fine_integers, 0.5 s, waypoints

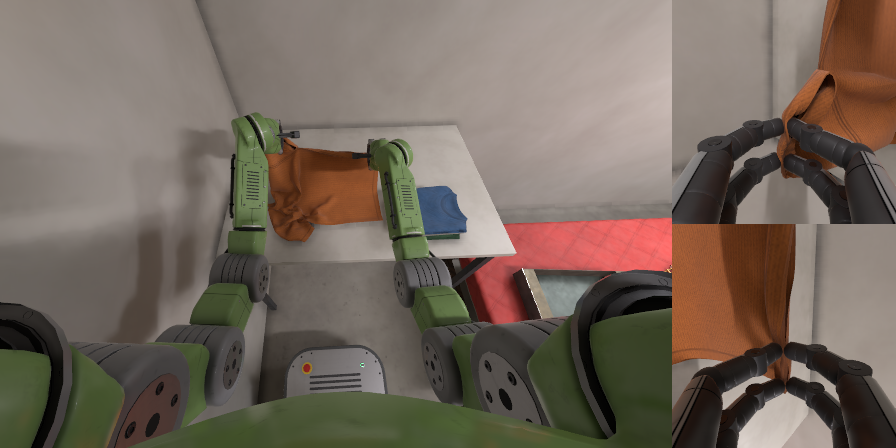R 755 -171 178, 77 0 -64, 64 0 77, 1, tips 18 -9 144, 18 8 144, -18 9 145, -18 -7 144. L 756 156 260, 77 0 -64, -64 1 -77, 0, tips 19 8 144, 18 -7 144, -18 -9 146, -18 7 144. Base. Head -3 58. Camera 104 -4 775, 53 -3 -85, -5 -100 0
75547,-17133,17773,16963,17033,7972,54,1840,-851,14432,1842,804,14446,-1842,879,14482,-1842,-708,14360,75552,15577,26026,-16953,17055,-7920,0,1870,783,14444,1842,-652,14424,-1842,-885,14555,-1842,705,14416,0,0,0,-515,10110

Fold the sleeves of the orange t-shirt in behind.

72128,-17190,17711,16961,17042,7965,0,1840,966,13440,1842,-1829,12875,-1842,-1895,12841,-1842,1900,12805,72194,15605,26102,-16964,17061,-7914,15,1858,-1054,13445,1842,2042,12800,-1842,2047,12712,-1842,-2038,12804,3131,4,13,-507,10112
